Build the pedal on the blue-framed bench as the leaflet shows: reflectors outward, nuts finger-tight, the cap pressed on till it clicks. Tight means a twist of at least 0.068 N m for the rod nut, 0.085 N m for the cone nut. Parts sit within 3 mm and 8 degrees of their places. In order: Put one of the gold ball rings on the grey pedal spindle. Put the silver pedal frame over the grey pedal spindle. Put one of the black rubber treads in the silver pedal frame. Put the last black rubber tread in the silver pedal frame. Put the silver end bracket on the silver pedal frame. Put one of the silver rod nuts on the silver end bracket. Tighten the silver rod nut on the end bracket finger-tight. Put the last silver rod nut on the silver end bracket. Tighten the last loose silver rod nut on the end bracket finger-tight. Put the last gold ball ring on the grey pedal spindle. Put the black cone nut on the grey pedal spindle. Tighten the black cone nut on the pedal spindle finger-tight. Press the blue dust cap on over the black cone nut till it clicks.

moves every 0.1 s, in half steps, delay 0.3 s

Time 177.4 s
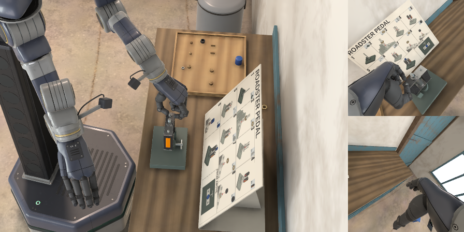C552 R452805433500600500536500407096t515488623i521606624m504606625r487607622l472604602e429821489 L503850518495599488408500539006t518468606i518438608m506457574r490460566l479461559e453826604

L494500500500420500500
L496498502500418500500
L496498502500424500500
L496498502502454500500
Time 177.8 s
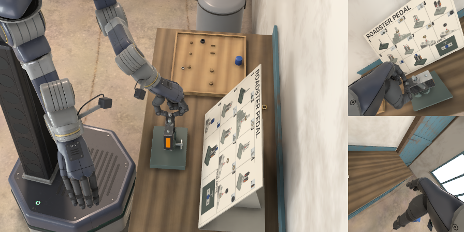C552 R452805433500600500536500407096t515488623i521606624m504606625r487607622l472604602e429821489 L502850519501599487400499491006t518468606i518438608m506457574r490460566l479461559e454824597

hold
L498498504500498500500
hold
hold
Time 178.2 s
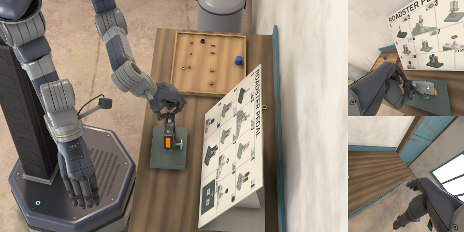C552 R452805433500600500536500407096t515488623i521606624m504606625r487607622l472604602e429821489 L502850519506599490414500449006t518468606i518438608m506457574r490460566l479461559e455817584

Lt500496500i501505499
Lt500495500
Li501505500
Li500505500
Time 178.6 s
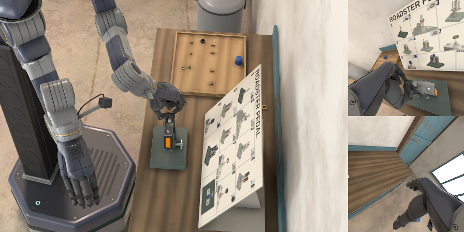C552 R452805433500600500536500407096t515488623i521606624m504606625r487607622l472604602e429821489 L502850519506599490414500449004t518467606i518439608m506457574r490460566l479461559e455817584

Li500505500
Lt500499498i500504498r500500499
Lt501489493i502511492m500500497r500500497l500499498
Lt502481487i504517486l501500497
Lt503479486i505519485m500500497r500500497l501500497
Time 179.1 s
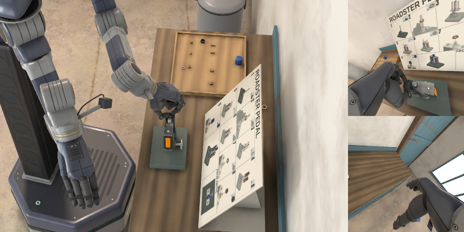C552 R452805433500600500536500407096t515488623i521606624m504606625r487607622l472604602e429821489 L502850519506599490414500449000t518464607i518444609m506457574r490460566l479461559e455817584

Lt503477485i505521484m500500497r500500497l501499498
Lm500500497r500500497l501500498
Lm500500497r500500497l500500498
Lm500500497r500500497l500500498
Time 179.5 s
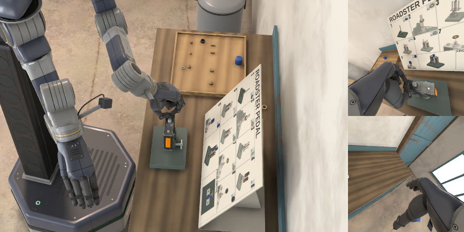C552 R452805433500600500536500407096t515488623i521606624m504606625r487607622l472604602e429821489 L502850519506599490414500449000t518464606i519444608m506457571r490460563l479461557e455817584

hold
Lm500500497r500499497l500499498
hold
hold
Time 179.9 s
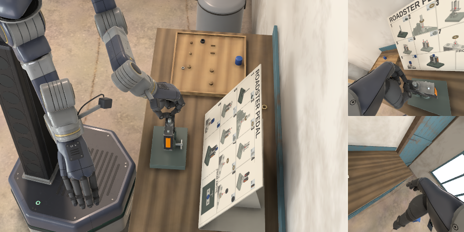C552 R452805433500600500536500407096t515488623i521606624m504606625r487607622l472604602e429821489 L502850519506599490414500449000t518464607i519444608m506456566r490460559l479460554e455817584

Lm500499498r500499499l500499499
hold
hold
Lr499499499l500499499
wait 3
L498500502500502500500
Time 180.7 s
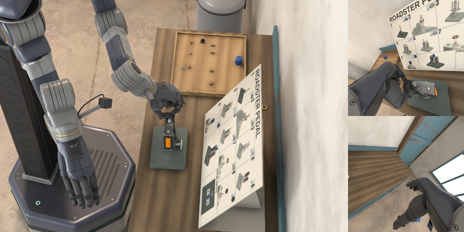C552 R452805433500600500536500407096t515488623i521606624m504606625r487607622l472604602e429821489 L502850519506599490414500449000t518464607i519444608m506455563r490458556l478458551e455817584

L500500502500512500500
L500500502500522500500
L500500502500526500500e505510526
L500500502500528500500
L500500502500528500500
